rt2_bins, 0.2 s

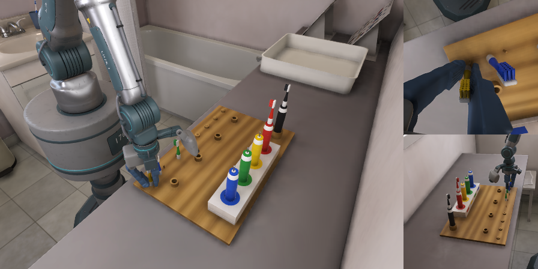R 393 -195 27, 0 0 -100, 80 61 0, 12. Camera 667 -602 616, -21 73 -65, 96 28 0

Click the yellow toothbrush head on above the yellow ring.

0 131 129 135 128 128 131 254
